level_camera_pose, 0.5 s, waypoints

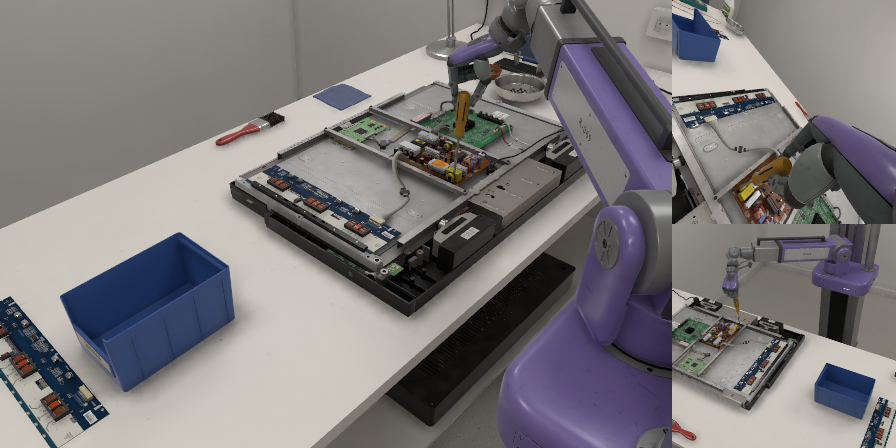R 244 526 1126, 0 100 0, -92 0 40, 2, tips 16 30 122, 16 62 122, 7 32 70, -8 29 64, -17 31 57. Camera 1596, -1 59 80, 100 2 0
R561632531500600500408500540002t500500500i500500500m500500500r500500500l500500500

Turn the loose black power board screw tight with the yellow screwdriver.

R561633531500600500408500540000t504533484i506470488m500500501r500500499l501500500
